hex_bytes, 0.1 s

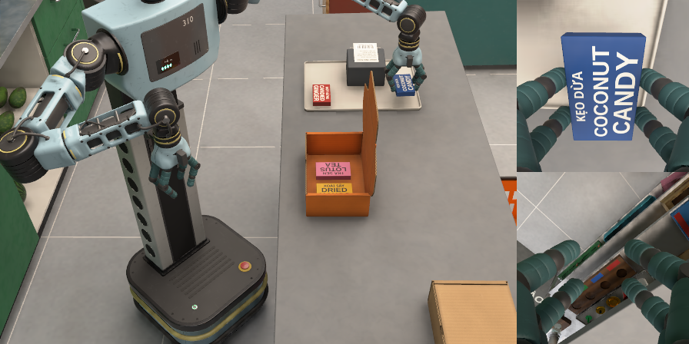R -246 1010 1046, 0 100 0, 71 0 70, 34, tips 19 -25 131, 19 25 131, -19 25 131, -19 -25 131. L 384 1144 1588, 0 100 0, 100 0 -1, 50, tips 19 33 131, 19 -33 131, -19 -33 131, -19 34 131. Base. Camera 2070, -4 68 73, 100 5 0

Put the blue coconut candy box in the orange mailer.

800800800800800800B20800800800800800800800800800800800800800800800800800800AE2800800800800800800800800800800800800800800800
